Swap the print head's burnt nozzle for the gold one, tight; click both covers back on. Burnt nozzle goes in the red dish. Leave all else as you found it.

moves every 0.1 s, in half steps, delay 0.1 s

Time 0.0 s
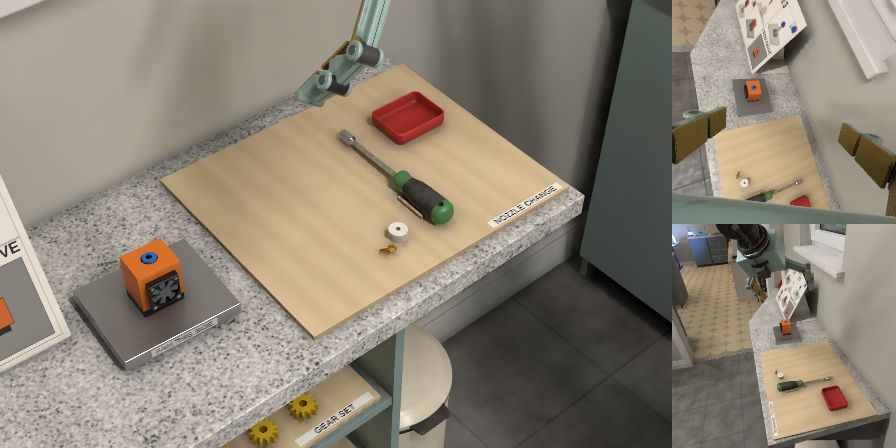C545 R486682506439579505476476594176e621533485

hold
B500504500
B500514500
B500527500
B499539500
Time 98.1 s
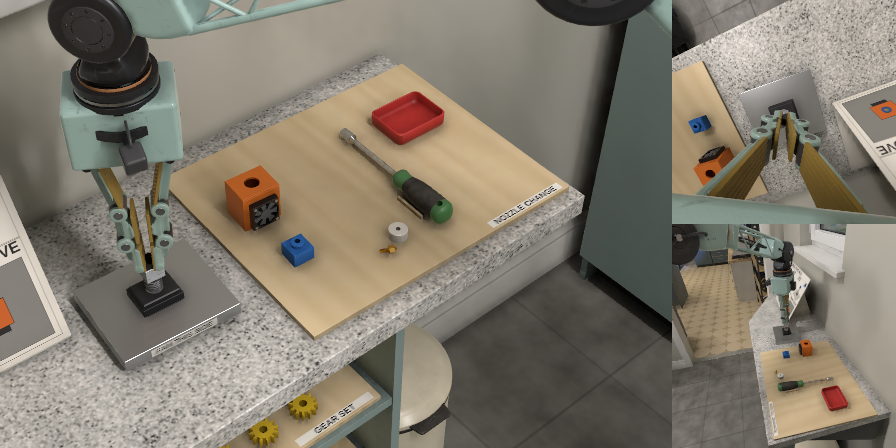C545 R443740479500600499403500477008e555625461

R496498501502426499500
R496498501501426502500
R496498501499426503500
R496500501498426501500
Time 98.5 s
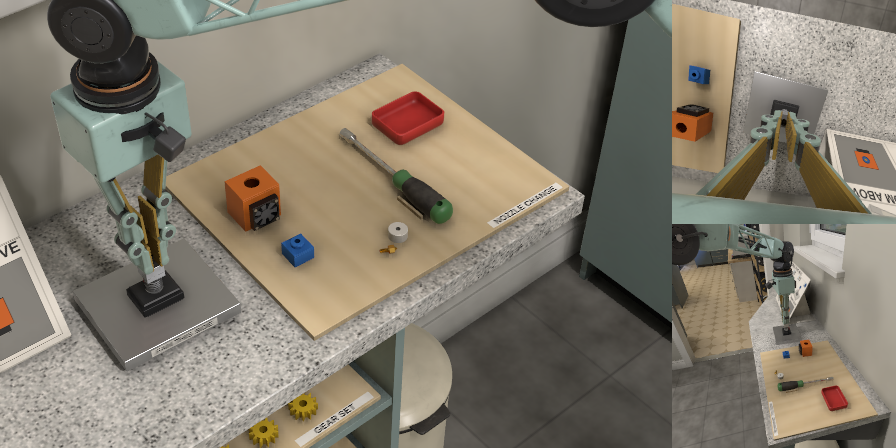C545 R443740480500600500430500428008e555625461

R496500501501424502500
R496500501501426504500
R496500500501426502500
R496500500500426500500
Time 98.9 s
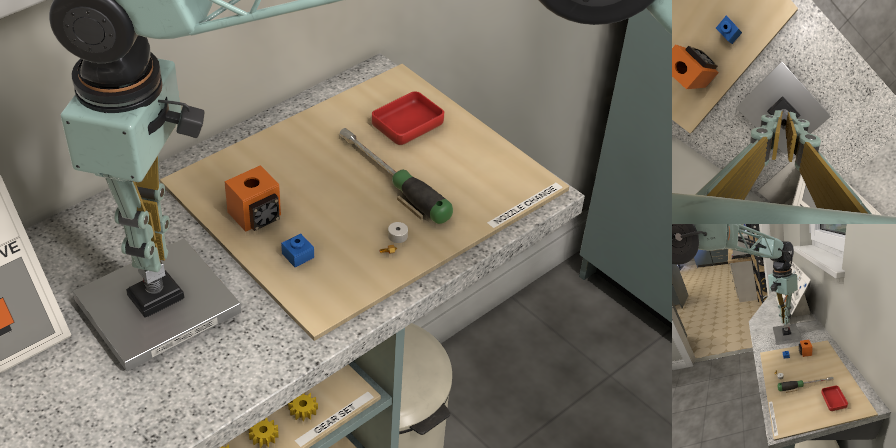C545 R444740480500600500480500402008e556624461

R496500500499424503500
R496500500499424503500
R496500500498426501500
R496500500500426500500
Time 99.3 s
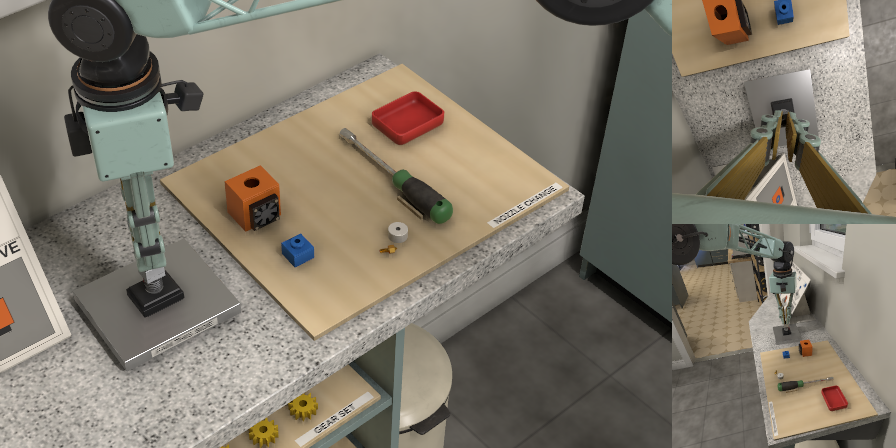C545 R443740480501600500537499407008e555625461

R496500500499426503500
R495500498499426503500
R497500497499426503500
R497500497499424503500
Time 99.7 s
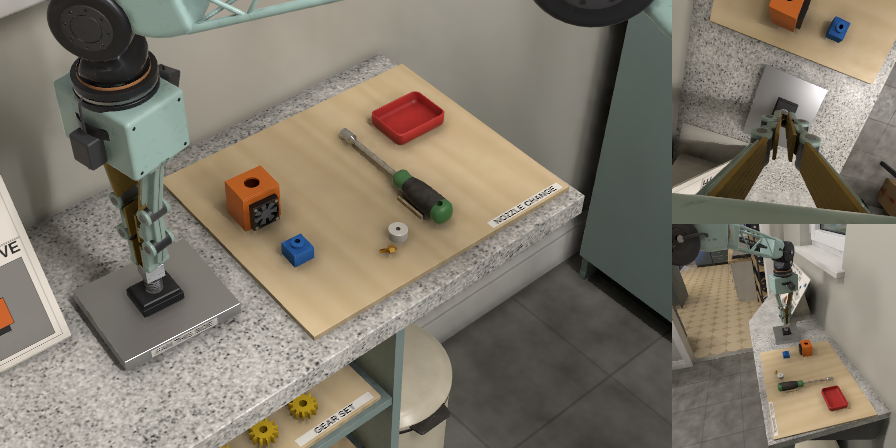C545 R443740480501600500581499441008e555625461

R497500497499424503500
R497500497498426501500
R497500497500426500500
R497498497498426501500
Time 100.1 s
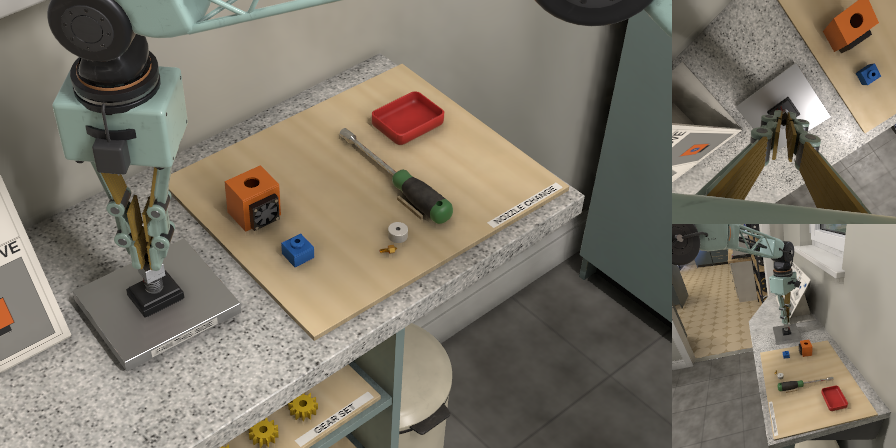C545 R443740480501600500600499495008e555625461

R499496496498428501500
R499494498498442501500
R499496498498458501500
R499498498500478500500
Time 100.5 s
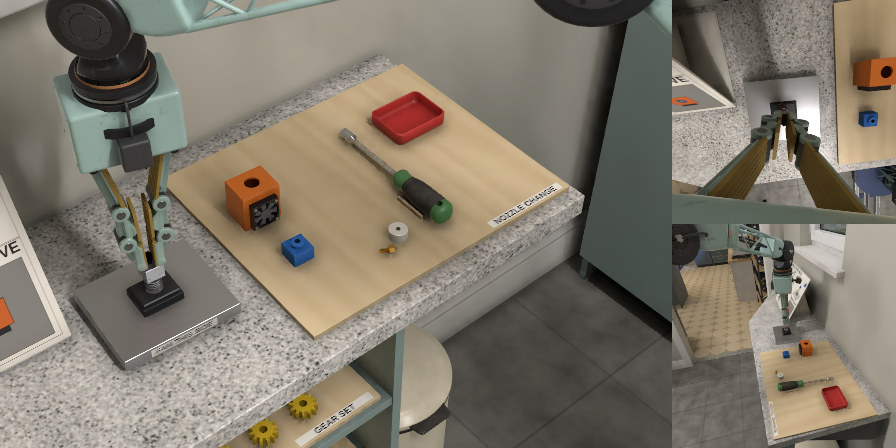C545 R443739480501600500591500542008e555625461

R499498498
R499498498500500500500
hold
hold
R499490498
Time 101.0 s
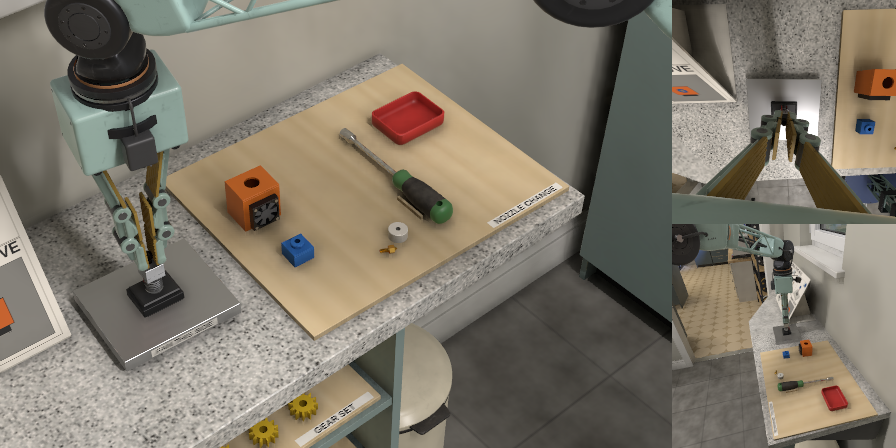C545 R443739480501600500588499548008e555625461

R499480498
R500470500
R501472502
R500482500
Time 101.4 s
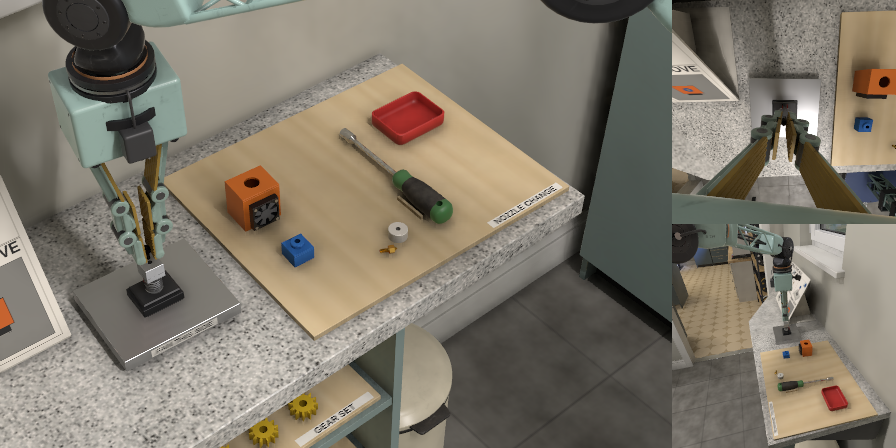C545 R443735480500600500588500548008e556623460

R500494500
hold
hold
R517502517501514502500
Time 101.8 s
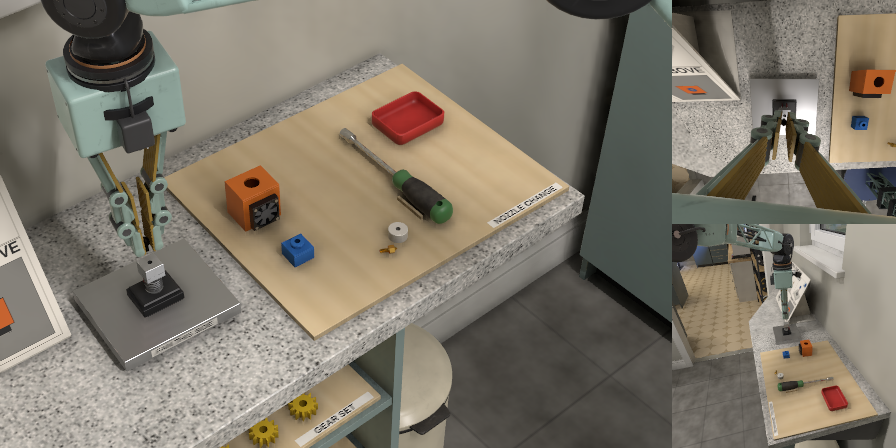C545 R443733480501600500588500547008e556623461

R534506536500530504500
R553506557499546509500
R564506569500558511500
R573506574499564513500
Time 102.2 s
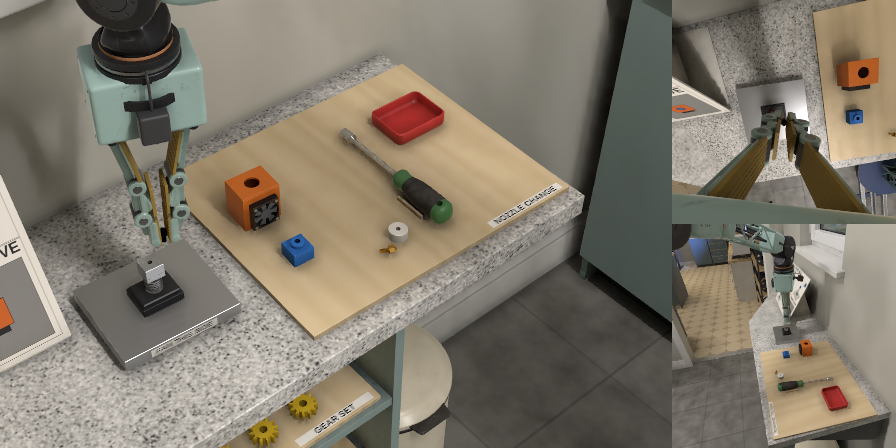C545 R449734487497600500596502528008e562613464

R573506576500566515500
R573508576500566515500
R572508577499566513500
R571508575497564514500
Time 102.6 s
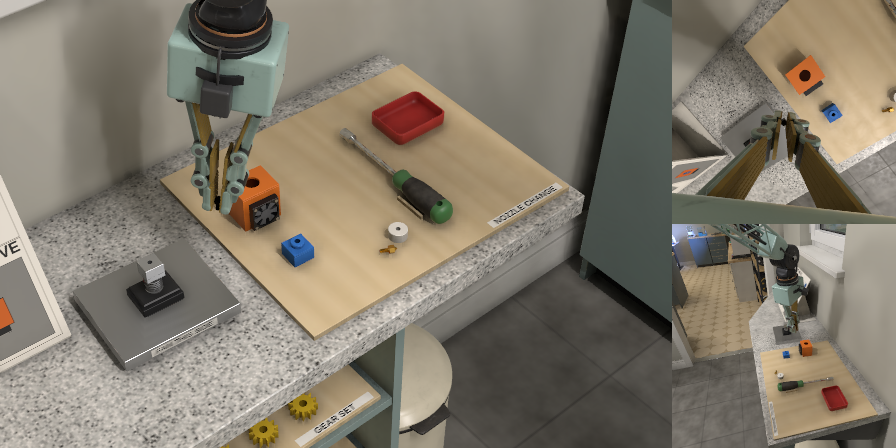C545 R465736503485599503597515479008e576594472

R570510573496564517500
R570508573495564519500
R568510574495562519500
R570510573493562520500
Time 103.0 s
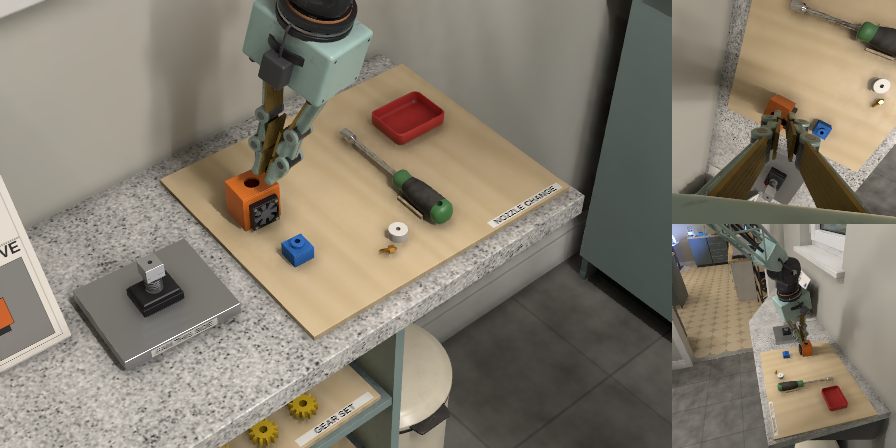C545 R480738519474596509572526436008e588582480

R568510574491562521500
R567510572491562521500
R567510572490560523500
R569510571491560525500
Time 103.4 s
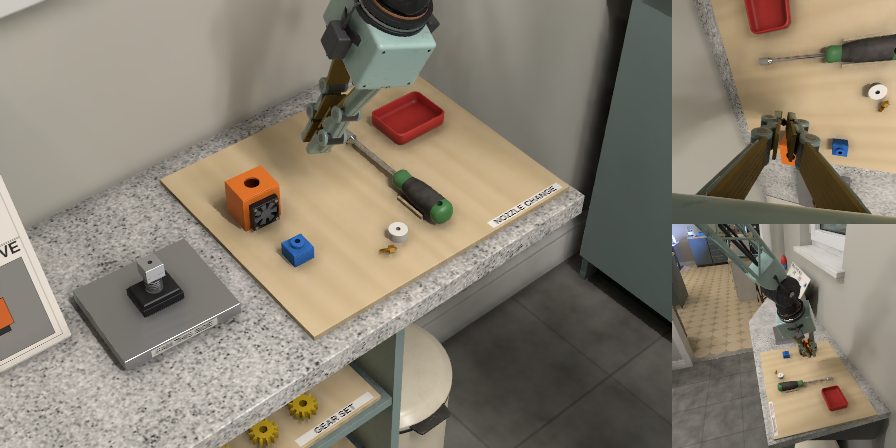C545 R495741535463591516530528409008e597575487

R568510574489558526500
R558510565488550524500
R557508561489542522500
R554508560489542522500
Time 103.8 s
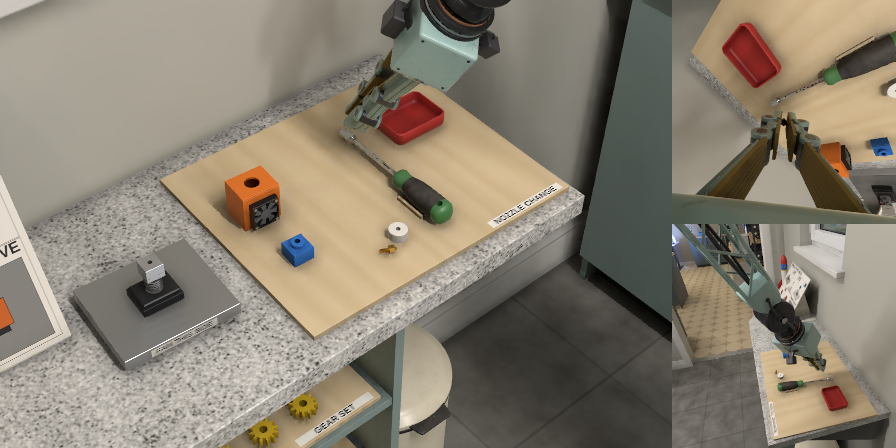C545 R509743549454585527484522404008e604573494

R554508560488544524500
R557508563489546526500
R548508550490538523500
R530506533495526515500
